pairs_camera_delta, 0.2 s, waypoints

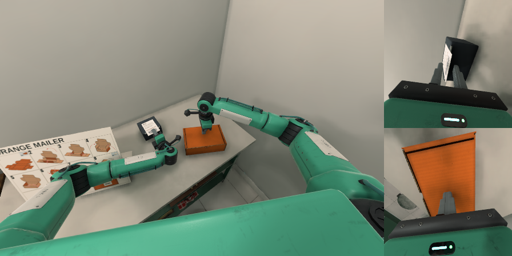R 67 22 731, 0 66 75, -14 -74 65, 0. L -225 29 768, -57 -52 64, 8 73 67, 25. Base. Head -9 49. Camera 673, 0 -66 -75

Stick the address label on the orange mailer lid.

R: position x=+0 y=+0 z=+0 grip=+1 | L: position x=+0 y=+0 z=+0 rotation rx=-0.1 ry=+0.0 rz=+0.0 grip=-25 | base forward=+0 left=+0 turn_left=+0.0
